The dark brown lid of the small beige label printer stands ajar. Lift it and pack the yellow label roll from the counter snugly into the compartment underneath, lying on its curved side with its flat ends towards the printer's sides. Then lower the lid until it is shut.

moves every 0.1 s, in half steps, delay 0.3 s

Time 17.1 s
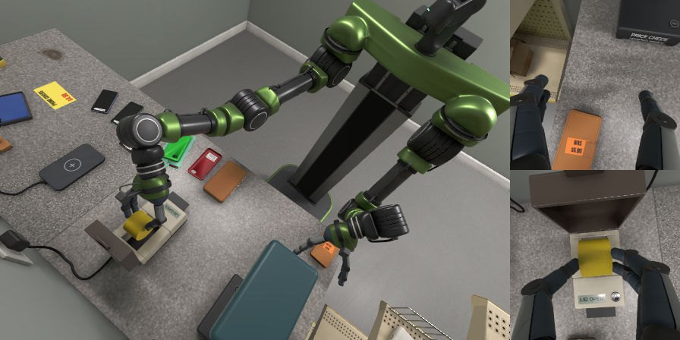C557 R454659305472587460418500557041t500472644i512529646m488529646e519633390 L582673284473580447414504551126t500575645i512426647m488426647e642701338

hold
R508498503
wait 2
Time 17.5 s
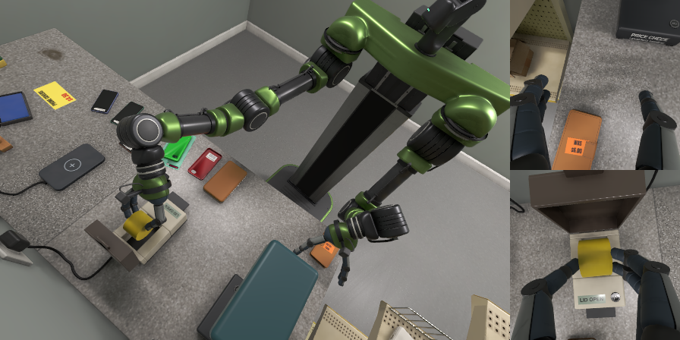C557 R454659305472587460418500557041t500472644i512529646m488529646e520633390 L582673284473580447414504551126t500575645i512426647m488426647e642701338

hold
hold
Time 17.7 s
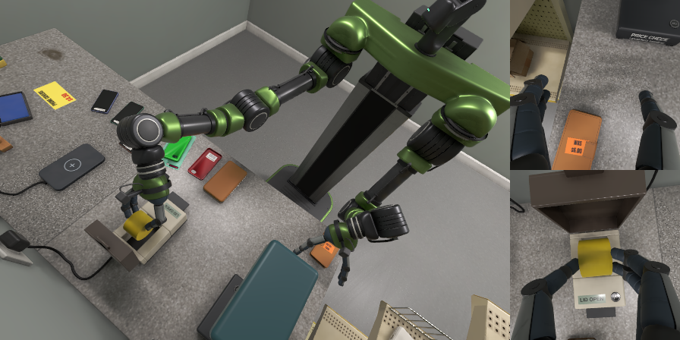C557 R454659305472587460418500557041t500472644i512529646m488529646e520634390 L582673284473580447414504551126t500575645i512426647m488426647e642701338

R504502500504500502500
R504508500508502505500
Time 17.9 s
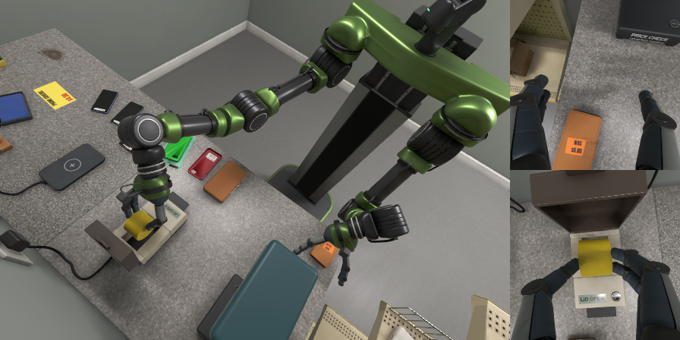C557 R454659305472587460418500557041t500472644i512529646m488529646e520634390 L582673284473580447414504551126t500575645i512426647m488426647e642701338

R504520498510502505500
R506534501510502505500
R504546500
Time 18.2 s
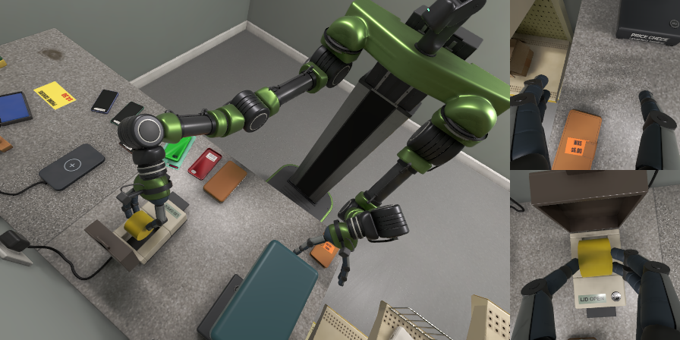C557 R454660305472588461418499557041t500472644i512529646m488529646e520634390 L582673284473580447414504551126t500575645i512426647m488426647e642701338

R504552502
R502548502
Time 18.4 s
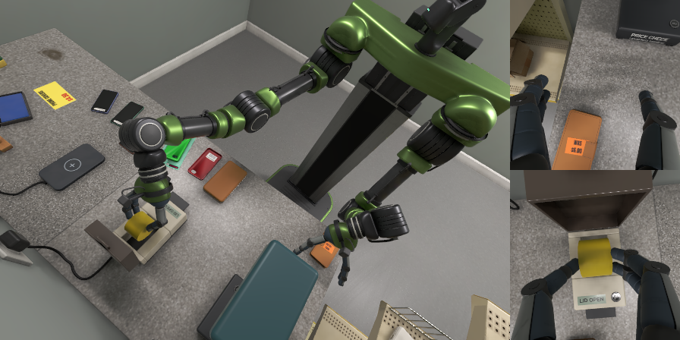C557 R454663304470589465419495558041t500472644i512529646m488529646e521634389 L582673284473580447414504551126t500575645i512426647m488426647e642701338

R504540502
R504530502
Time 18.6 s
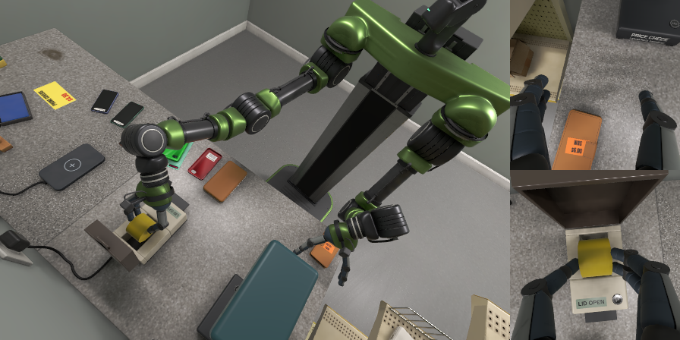C557 R454666304470589465419495558041t500472644i512529646m488529646e521636389 L582673284473580447414504551126t500575645i512426647m488426647e642701338

R504524502
hold
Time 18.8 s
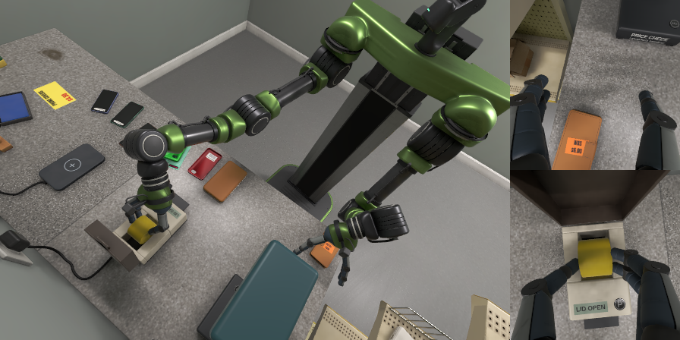C557 R454670304470589465419495558041t500472644i512529646m488529646e522638389 L582673284473580447414504551126t500575645i512426647m488426647e642701338

hold
R504502504
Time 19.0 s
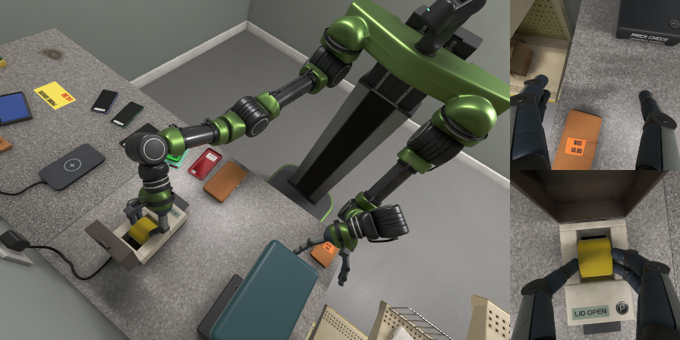C557 R454672304469589465419495558041t500472644i512529646m488529646e522639389 L582673284473580447414504551126t500575645i512426647m488426647e642701338

hold
Rt500517496i500483496m500483496
